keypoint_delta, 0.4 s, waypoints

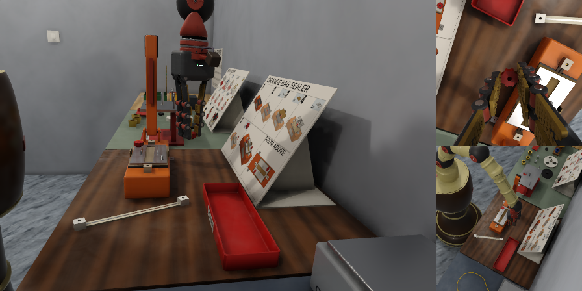R -57 167 711, -1 100 0, -79 -1 -61, 23. Base. Camera 312, 1 28 96, 100 -5 0

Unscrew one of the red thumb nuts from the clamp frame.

R547502507507499478499500521 B500500500
